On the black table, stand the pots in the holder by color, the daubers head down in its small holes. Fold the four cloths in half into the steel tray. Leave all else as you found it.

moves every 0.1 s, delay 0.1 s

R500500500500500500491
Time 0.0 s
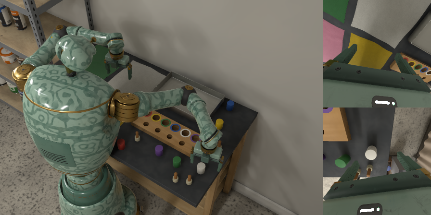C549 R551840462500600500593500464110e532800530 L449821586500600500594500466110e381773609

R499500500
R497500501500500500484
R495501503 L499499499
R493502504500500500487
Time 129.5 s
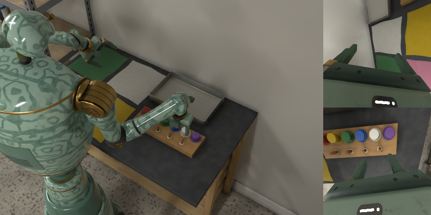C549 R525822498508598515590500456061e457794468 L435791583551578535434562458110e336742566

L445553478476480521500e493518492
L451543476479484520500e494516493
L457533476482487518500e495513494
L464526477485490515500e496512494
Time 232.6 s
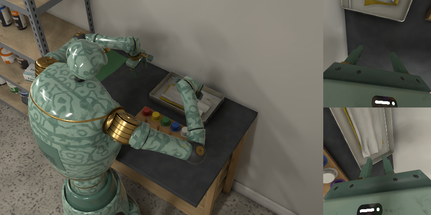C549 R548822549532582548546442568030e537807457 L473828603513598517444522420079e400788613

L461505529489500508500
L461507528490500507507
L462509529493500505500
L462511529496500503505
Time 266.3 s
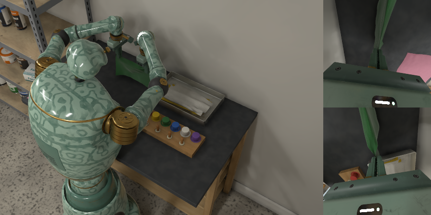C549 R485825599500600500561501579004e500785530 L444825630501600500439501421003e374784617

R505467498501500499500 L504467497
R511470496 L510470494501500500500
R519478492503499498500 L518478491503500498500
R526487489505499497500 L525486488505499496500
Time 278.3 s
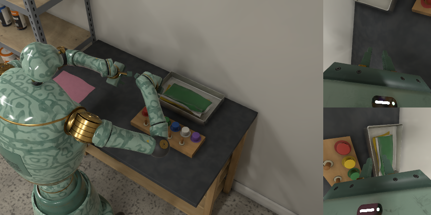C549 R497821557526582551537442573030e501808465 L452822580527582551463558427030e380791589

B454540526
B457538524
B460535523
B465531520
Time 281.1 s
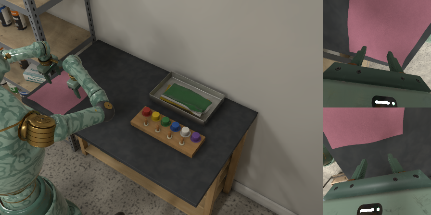C549 R401837570505599509555490583060e440802508 L358837598505599509446510417060e286798584

R471523506493504505500 L475523513493504504500
R479526506498501502500 L482527510497501502500
R487526504 L489526506
R492522503 L493522504
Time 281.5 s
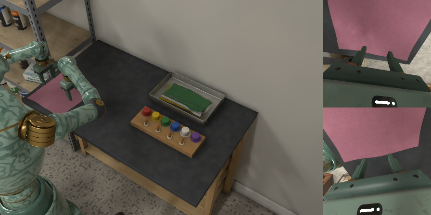C549 R389847573500600499558500581060e429805514 L348847603500600499441499419060e280802583

R496516502 L496516503
R497510501 L497510502
R499505500 L498504500
hold
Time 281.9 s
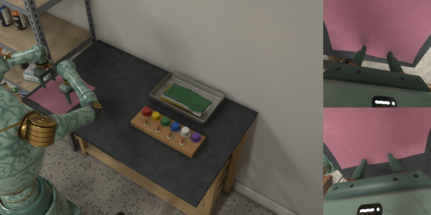C549 R388853574500600500558500581060e425810514 L346854605500600500442500419060e279806581

L500500499
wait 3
R500501500 L500501500
R501503501 L501503501
R501505501 L501505501
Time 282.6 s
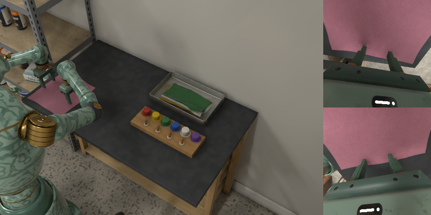C549 R388853574500600500558500581060e425810514 L346854604500600500442500419060e279807580

R501505501 L501506501
R500505501 L501506500
R500505501 L501505500
R500505500 L500504500
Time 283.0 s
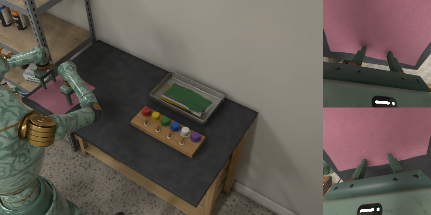C549 R388856575500600500558500581060e425811513 L346857605500600500442500419060e279808580

R501504500 L500503500
L500504500
hold
hold
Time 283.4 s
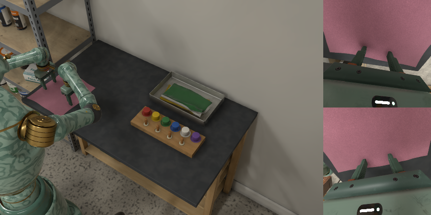C549 R388856575500600500558500581060e424812513 L347857605500600500442500419060e280808579

hold
R501503500
L500503500
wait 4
R501502500500500500490 L500503500500500500490
R501503500500500500490 L500503500500500500490
hold
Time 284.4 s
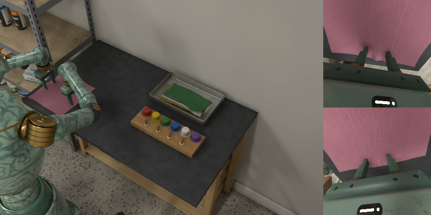C549 R388856575500600500558500581051e424812513 L347857605500600501442501419051e280808579

hold
R500503500500500500492 L500503500499500500493
hold
hold
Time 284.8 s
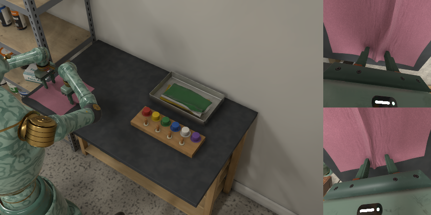C549 R388856575500600500558500581043e424812513 L347857605500600500442500419044e280808579

hold
R500502500500500500492 L499504500500500500490
L499504500500500500490
R500503500 L499503499
hold
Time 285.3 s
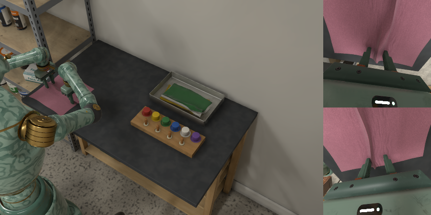C549 R388856575500600500558500581036e424812513 L347857605500600501442501419034e280808579

R500503499500500500490 L499503500499500500493
R500503499500500500490
L500504499
hold
R501503500500500500492 L499503499500500500490
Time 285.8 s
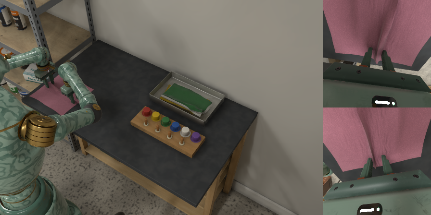C549 R388856575500600500558500581027e424812513 L347857605500600500442500419028e280808579

L499503499500500500490
R501503500 L499504500
hold
R501503500500500500492 L499504500499500501493
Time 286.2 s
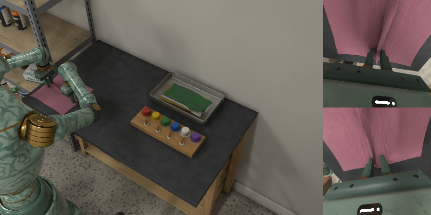C549 R388856575500600500558500581019e424812513 L347857605501600501442501419018e279809579

hold
L499503499
L499503499
R501503500500500499494 L499504500500500500494
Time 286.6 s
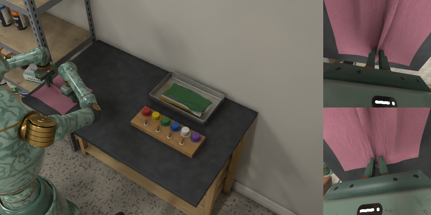C549 R388856575499600500558500581012e424812513 L347857605500600500442500419012e280808579

R501503500500500499494 L499504499500500500494
hold
L499503500
hold
L499504500
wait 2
R500504499
L499503499
R500503499
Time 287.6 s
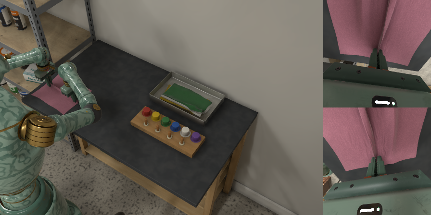C549 R388856575500600501558499581004e424812513 L347857605500600501442501419003e280808579

hold
L499504500
hold
hold
L499503500
R500504499
hold
R500503499
L499504500
hold
hold
L499503500
R500504499
hold
hold
R500503499 L499504500
hold
hold
L499503500
hold
R500504499
hold
R500503499 L499504500
hold
hold
L499503500
R500504499
hold
R500503499
L499504500
hold
hold
L499503500
R500504499
hold
hold
R500503499 L499504500
hold
hold
L499503500
hold
hold
R500504499
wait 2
R500503499
L499502500
R500502499
R500501499 L499500500
R500499499 L499498499
R501497499 L499497500
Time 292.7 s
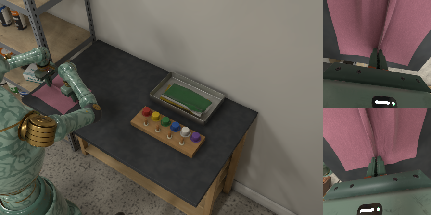C549 R388856575500600501558499581004e424812513 L347857605500600500442500419003e279808580

R501494499 L499494500
R501492499 L500491500
R500490499 L500489500
R500488500 L499489500
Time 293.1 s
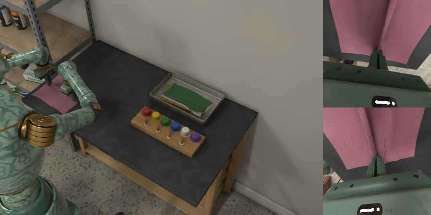C549 R388854575500600500558500581004e425811514 L347855605500600500442500419003e279807580

R500488500 L499488500
R501489500 L499488500
R500493499
R500497499
